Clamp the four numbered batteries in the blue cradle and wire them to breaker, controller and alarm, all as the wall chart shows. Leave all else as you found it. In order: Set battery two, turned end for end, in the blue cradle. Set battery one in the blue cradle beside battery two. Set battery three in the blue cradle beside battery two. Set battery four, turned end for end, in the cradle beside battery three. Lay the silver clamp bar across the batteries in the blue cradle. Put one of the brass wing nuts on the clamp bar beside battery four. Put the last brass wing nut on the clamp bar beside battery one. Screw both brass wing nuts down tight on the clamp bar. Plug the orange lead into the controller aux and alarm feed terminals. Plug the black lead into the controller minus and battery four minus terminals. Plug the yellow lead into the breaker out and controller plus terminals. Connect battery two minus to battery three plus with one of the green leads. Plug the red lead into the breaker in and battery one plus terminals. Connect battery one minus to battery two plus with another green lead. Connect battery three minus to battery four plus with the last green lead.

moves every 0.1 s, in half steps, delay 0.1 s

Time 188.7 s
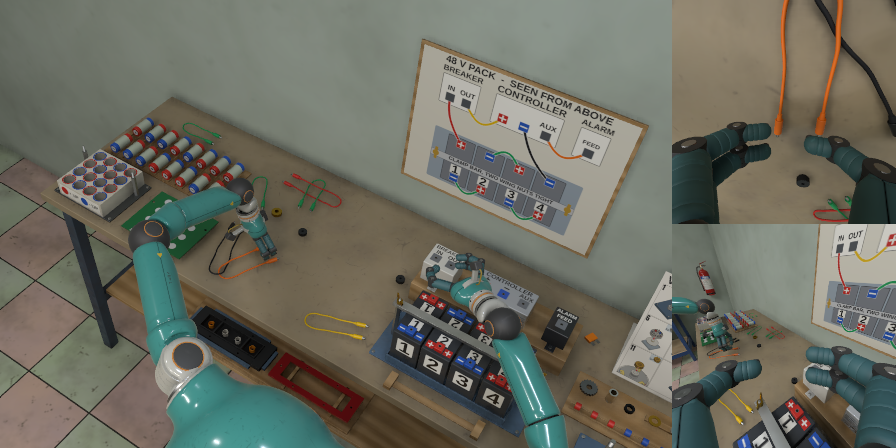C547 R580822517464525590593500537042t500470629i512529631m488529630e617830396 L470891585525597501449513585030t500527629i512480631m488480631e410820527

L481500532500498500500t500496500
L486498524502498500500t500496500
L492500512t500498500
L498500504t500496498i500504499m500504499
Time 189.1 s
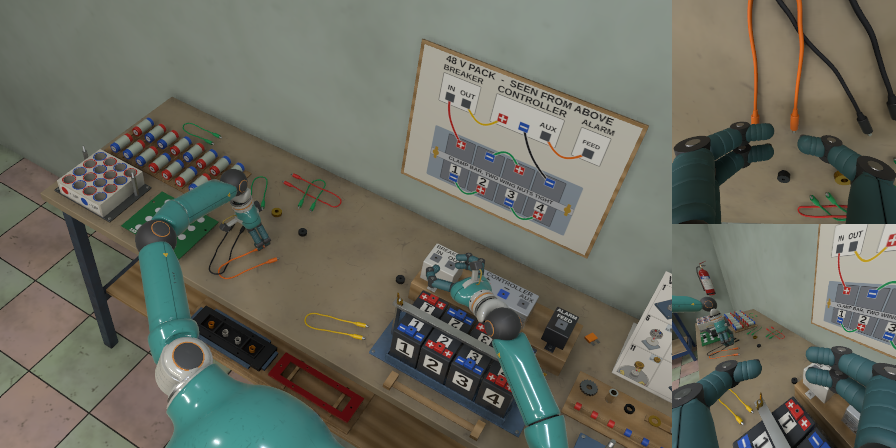C547 R580822517464525590593500537042t500470629i512529631m488529630e617830396 L466890593526597501448513584021t500521630i512483630m488483630e413822528

Lt500498500i500501500m500501500
Lt500495498i500504499m500504499
Lt500500501i500499501m500498501
Lt500500501
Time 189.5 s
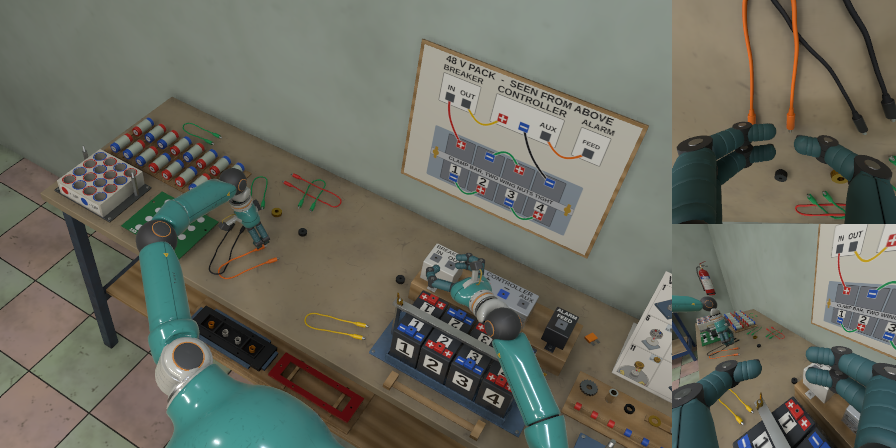C547 R580822517464524590593500537042t500470629i512529631m488529630e617830396 L465890593526597502448512584016t500518629i512485630m488485630e413822529

hold
Lm500499500
L500502500i500499500
L500514502500496500500
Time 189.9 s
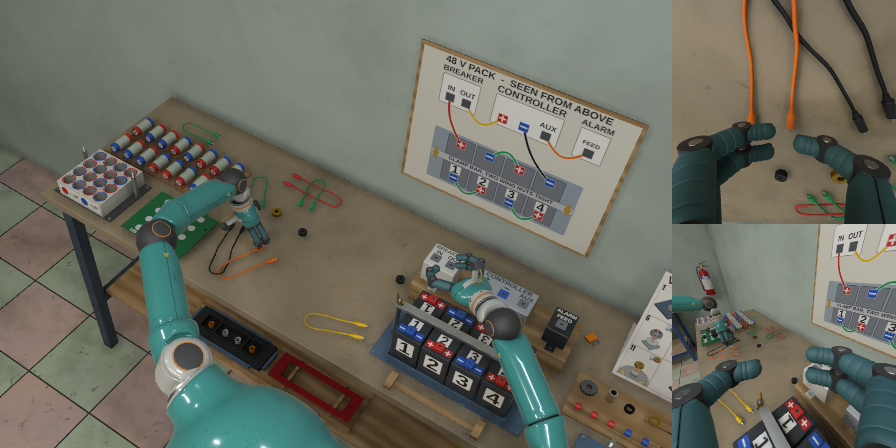C547 R580822517464524590593500537042t500470629i512529631m488529630e617830396 L466890593526597502448512584017t500518630i512484631m488483631e413822529

L502530504
L502540504498496502500
L502540502500494502500
L500534500500496500500
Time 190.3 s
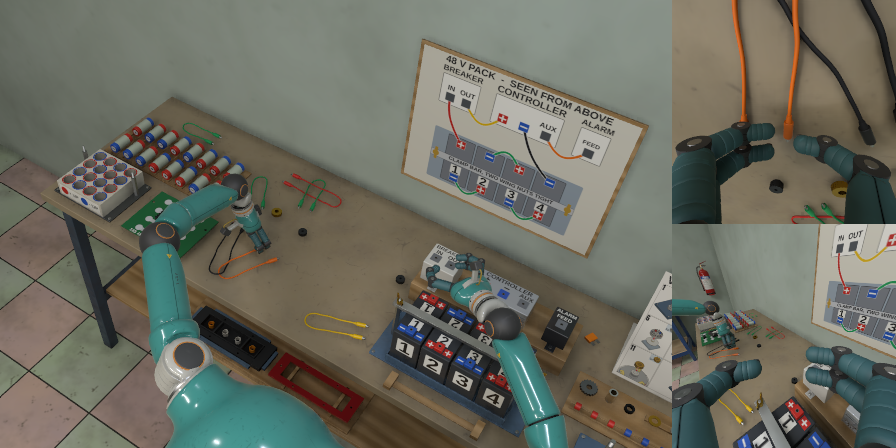C547 R580823517464525590593500537042t500470629i512529631m488529630e617830396 L466897594525597502445512583017t500518630i512483631m488483631e414825529

L500524500
L500518500
L500514500
L500508500
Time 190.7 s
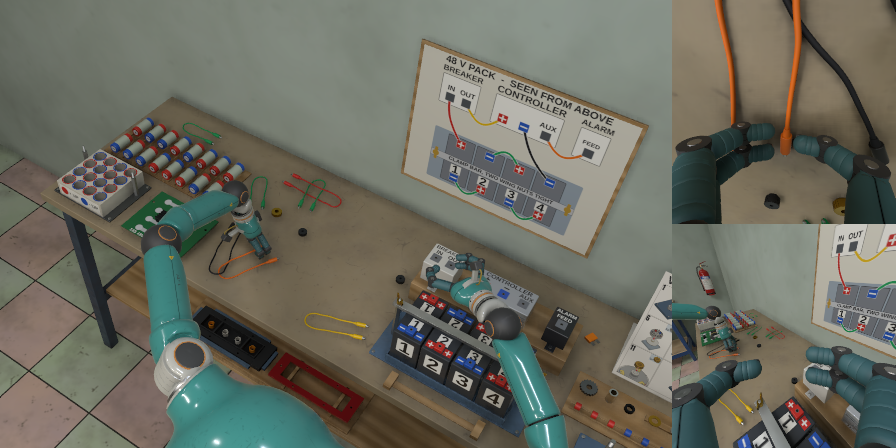C547 R580822517464525590593500537042t500470629i512529631m488529630e617830396 L466902594525597502444513582017t500518630i512483631m488483631e415827530

hold
hold
hold
hold
hold
L500502500
L500504500
Lt500501500
L500500500t500501500
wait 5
Lt500496501i500505500m500504500
Lt500495500m500505500
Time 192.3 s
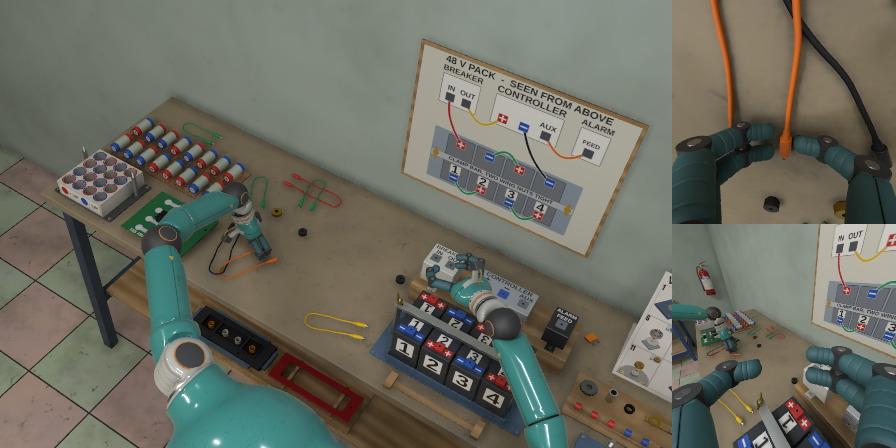C547 R580822517464525590593500537042t500470629i512529631m488529630e617830396 L466903594525597502444512582018t500518629i512483631m488483631e415828530

Li500505500m500505500
Lt500496500i500505500m500505500
Lt500497500i500505500m500505500
Lt500497500i500505500m500505500
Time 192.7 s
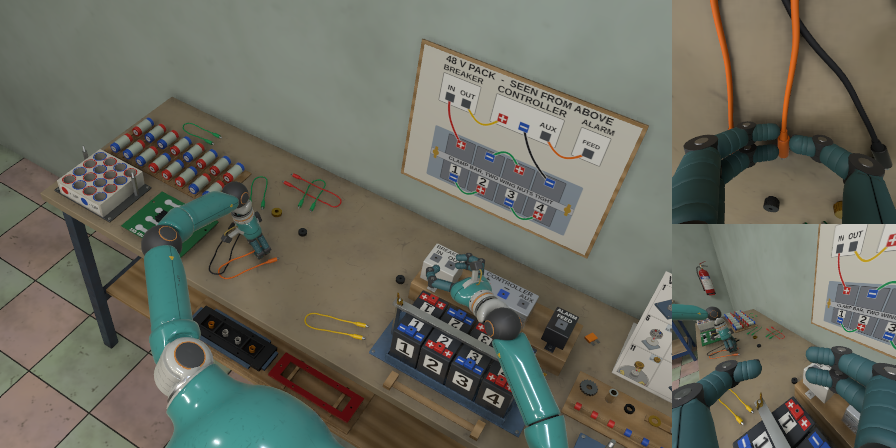C547 R580822517464524590593500537042t500470629i512529631m488529630e617830396 L466903594525597502444512582008t500513629i512488631m488488631e415828530

Lt500497497i500503498m500503498
Lt500487491i500511493m500512493
Lt500479484i500518488m500518488
Lt500477482i500520487m500521486
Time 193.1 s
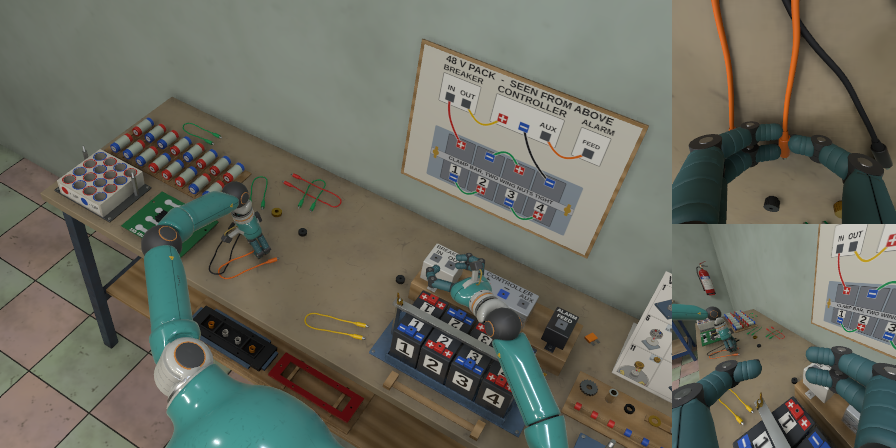C547 R580822517464524590593500537042t500470629i512529631m488529630e617830396 L466903594525597502444512582005t500513629i512491631m488490631e415828530

Lt500478483i500518488m500520487
Lt500480485i500515491m500518489
Lt500482487i500513492m500516491
hold
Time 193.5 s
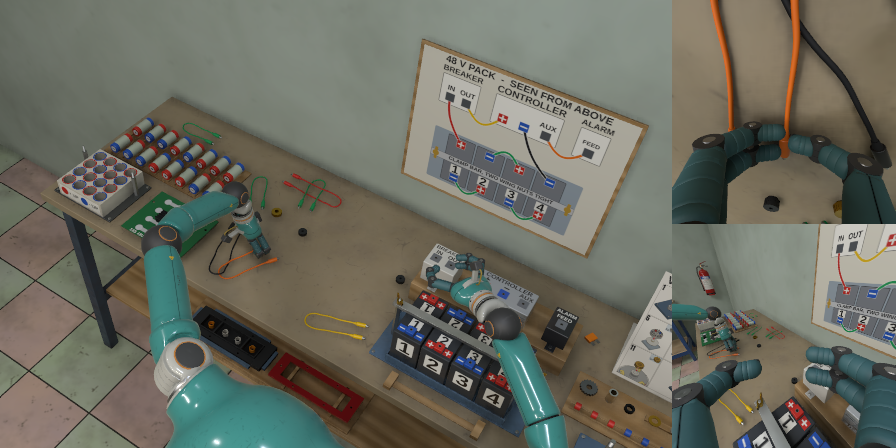C547 R580822517464524590593500537042t500470629i512529631m488529630e617830396 L466903594525597502444512582003t500512630i512493630m488490631e415828530

hold
hold
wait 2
R498500502 L502474500
R496500502 L502446500
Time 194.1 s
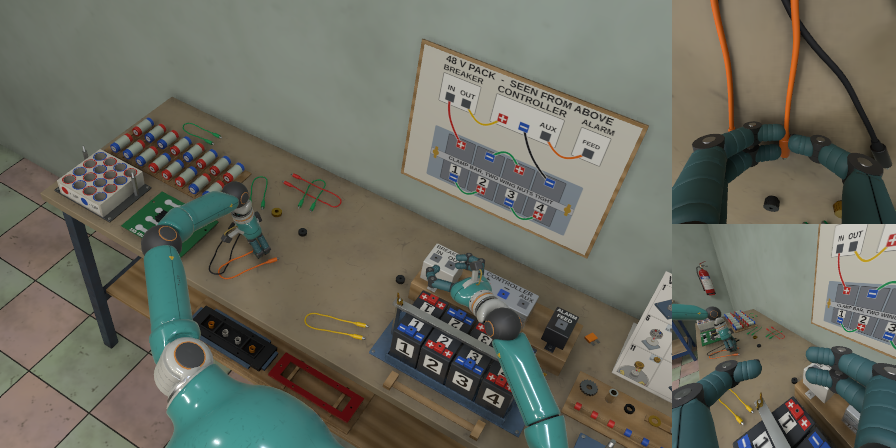C547 R580822517464524590593500537042t500470629i512529631m488529630e617830396 L466903594525597502444512582004t500512630i512493630m488490631e415828530

R494500502 L500432502
R494500502 L500436500502504500500
R496500502 L500436500508516496500
R496500502 L500436500512530494500
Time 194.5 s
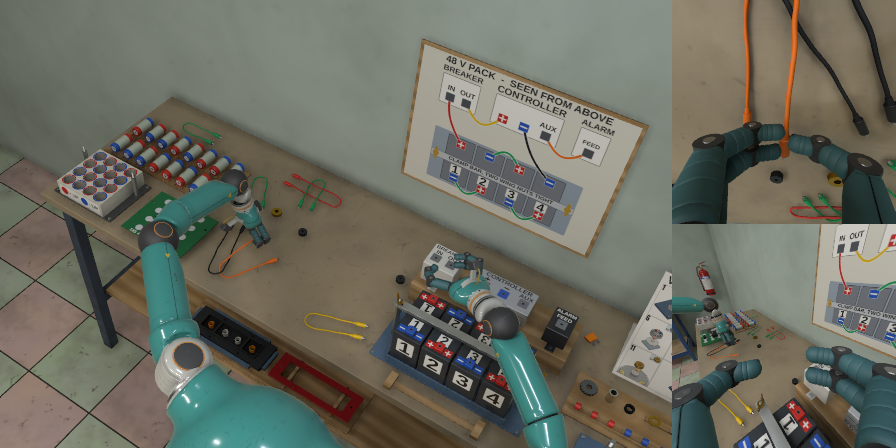C547 R579822518464524590593500537042t500470629i512529631m488529630e617830396 L466890594525597503445512583003t500512630i512493630m488490631e414822529

R494500502 L498436500514534494500
R494500502 L500436500514532492500
R496500502 L500436500514532494500
R496500502 L502436500516532494500
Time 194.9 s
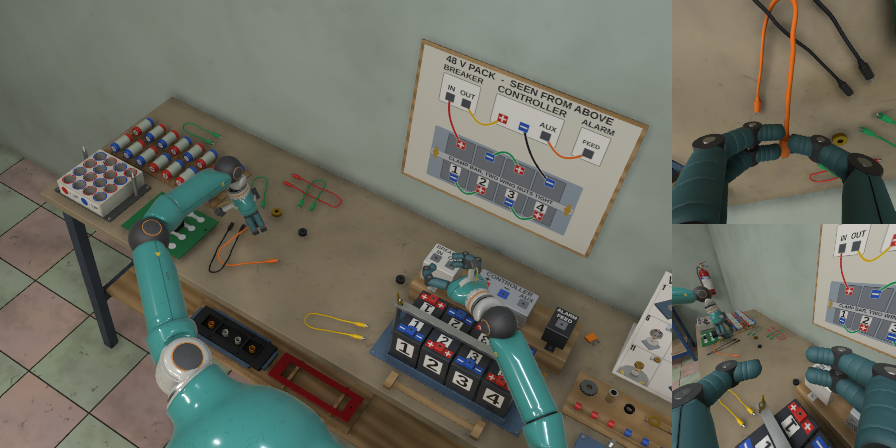C547 R578822518464524590593500537042t500470629i512529631m488529630e617830397 L466876594531595506466505594003t500512630i512493630m488490631e409818526

R496500502500498500500 L500436500516530494500
R496500502 L500436500516530494500
R498500504 L500436500516530494500
R498500504 L498436500516530494500
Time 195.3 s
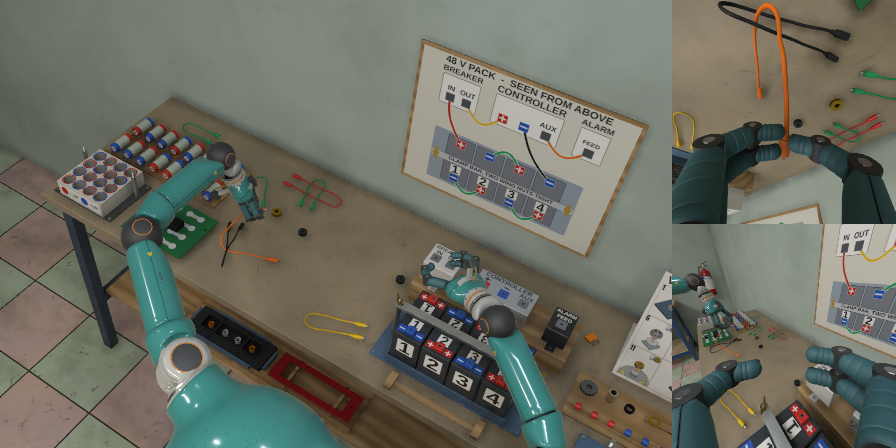C547 R577822519463524590592500538042t500470629i512529631m488529630e617830398 L466861594537592510489494599003t500512630i512493630m488490631e406815524

R496500502 L500436500516530496500
R496500500 L500436500518530496500
R496500502 L500434500518528496500e498480490
R496500502 L498436500518528494500
